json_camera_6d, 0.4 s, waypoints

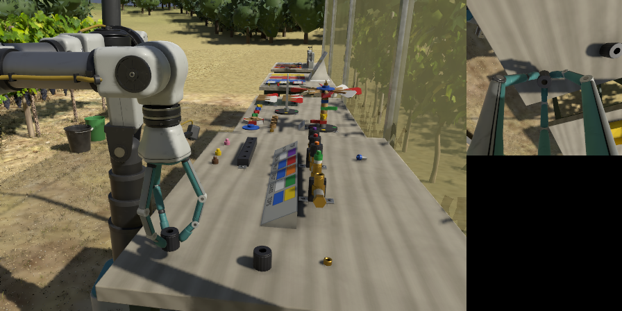R -112 141 652, 0 95 31, 51 27 -82, 26, tips 0 -18 199, 17 10 199, -17 10 199. Base. Camera 387, 0 -95 -31
{"arm": {"position": [-0.112, 0.141, 0.652], "rotation": [0.862, -0.163, 0.481, 0.507, 0.268, -0.819], "gripper": 0.026, "thumb": [0.000, -0.018, 0.199], "index": [0.017, 0.010, 0.199], "middle": [-0.017, 0.010, 0.199]}, "base": [0.000, 0.000, 0.000]}

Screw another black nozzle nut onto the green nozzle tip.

{"arm": {"position": [-0.032, 0.081, 0.706], "rotation": [0.662, -0.238, 0.711, 0.750, 0.206, -0.629], "gripper": 0.011, "thumb": [0.000, -0.006, 0.195], "index": [0.000, 0.001, 0.193], "middle": [0.000, 0.000, 0.192]}, "base": [0.000, 0.001, 0.000]}
